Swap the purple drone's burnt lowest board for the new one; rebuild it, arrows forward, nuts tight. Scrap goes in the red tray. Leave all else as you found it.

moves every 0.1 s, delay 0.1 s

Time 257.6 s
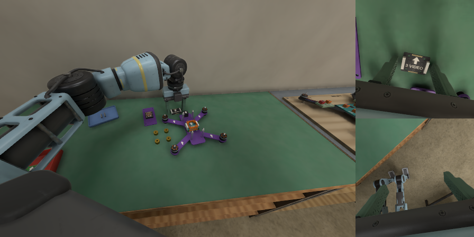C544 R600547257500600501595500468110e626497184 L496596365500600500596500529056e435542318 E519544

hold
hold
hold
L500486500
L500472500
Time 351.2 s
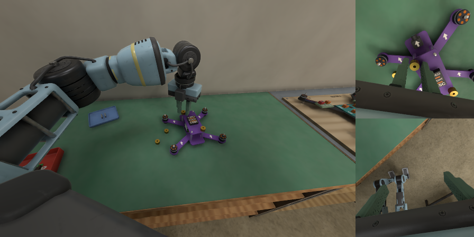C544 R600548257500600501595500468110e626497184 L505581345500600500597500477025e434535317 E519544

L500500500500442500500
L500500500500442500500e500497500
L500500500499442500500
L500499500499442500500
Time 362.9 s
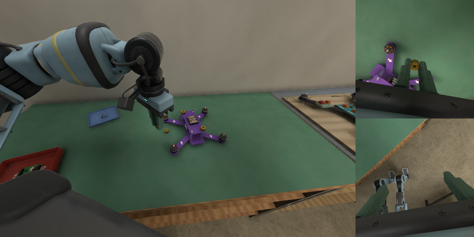C544 R600547257500600501595500468110e626497184 L486572318500600500415500553016e411523311 E519544

L529499501500448500500
L529500501500448500500e528488503
L529500501500448500500
L529500501500447500500
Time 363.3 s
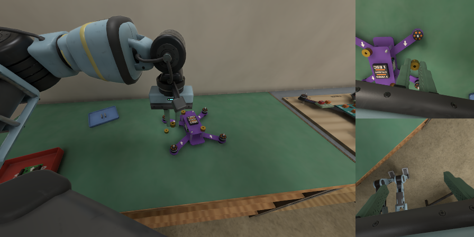C544 R600547257500600501595500468110e626497184 L499572319500600500402500478016e424519313 E519544

L528500501500448501500
L526500501500453500500
L521500500500462500500
L512500500500477500500
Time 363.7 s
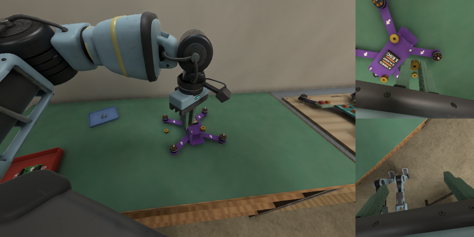C544 R600547257500600501595500468110e626497184 L510572319500600500441500419016e435516313 E519544

hold
hold
hold
L500509500
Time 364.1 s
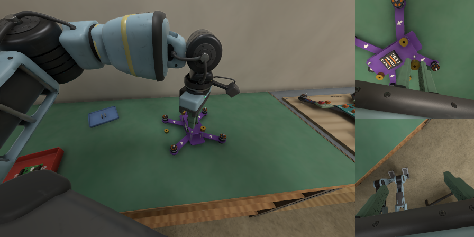C544 R600547257500600501595500468110e626497184 L512572319500600500453500412016e436516313 E519544

L500517501
L500518501
L500513500
L500507500
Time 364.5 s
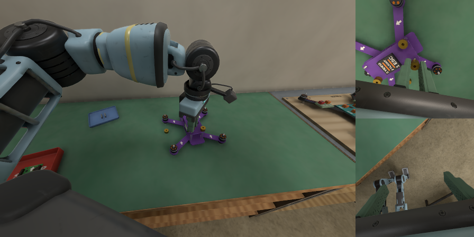C544 R600547257500600501595500468110e626497184 L512578319500600500452500412016e436519314 E519544

hold
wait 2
L500500500
L500501500
L500503500
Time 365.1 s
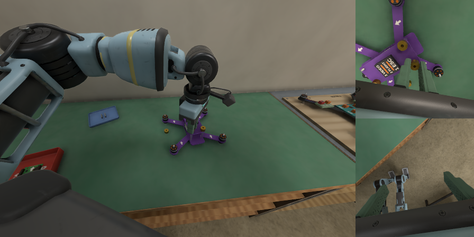C544 R600547257500600501595500468110e626497184 L512579320500600500452500412016e436519314 E519544

L500503500
L500503500e500497499
L500503500
L500503500
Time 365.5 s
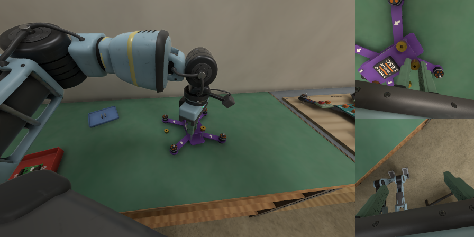C544 R600547257500600501595500468110e626497184 L512580320500600500452500412016e436519314 E519544

L500504500
L500505500
L500506500
L500500500
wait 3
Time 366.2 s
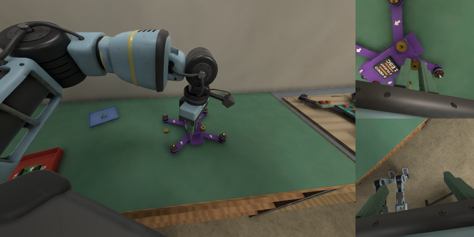C544 R600547257500600501595500468110e626497184 L512580320500600500452500412016e436519314 E519544

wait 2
L500500500500523500500
L500500500500547500500
L500500500500556499500
L500500500500556499500
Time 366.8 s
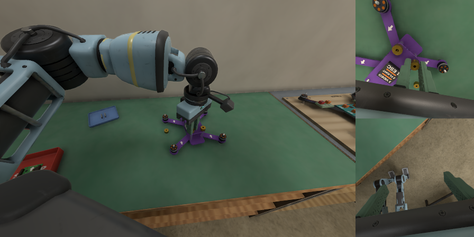C544 R600547257500600501595500468110e626497184 L512580319500600500419500441016e436522315 E519544

L500500500500557500500e499505501
L501500500500557499500
L501500500500557499500
L501500501500557499500
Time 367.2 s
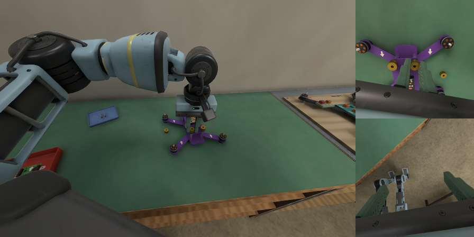C544 R600547257500600501595500468110e626497184 L512579319500600500402500521016e436524315 E519544

L501500501500557499500e499504501
L500500500500557499500
L500500500500557499500
L500500500500557499500
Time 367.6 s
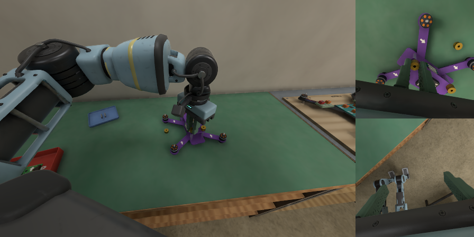C544 R600547257500600501595500468110e626497184 L512580320500600500452500588016e436527316 E519544

L500500500500557499500
L501500499500557499500
L501500499500557499500e500504501
L500500499500557499500
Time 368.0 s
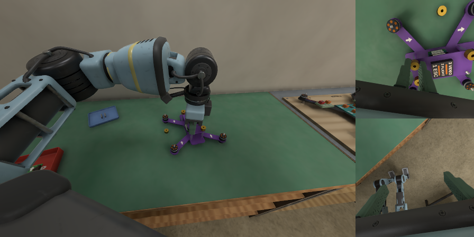C544 R600547257500600501595500468110e626497184 L512580320500600500534500594016e436530317 E519544

L500500499500557499500
L500500499500557499500
L500500499500557499500e501501501
L500500499500557500500
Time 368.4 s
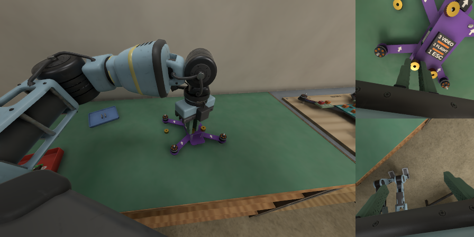C544 R600547257500600501595500468110e626498184 L512580319500600500593500536016e436532317 E519544

L500500499500557500500
L500500500500557499500
L500500500500557499500
L499500500500557499500e500502500
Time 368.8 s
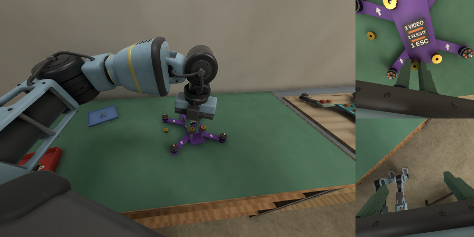C544 R600546257500600501595500468110e626497184 L512579319500600500589500454016e436533317 E519544

L499500500501557499500
L500501501501553499500
L500501501500534500500
hold
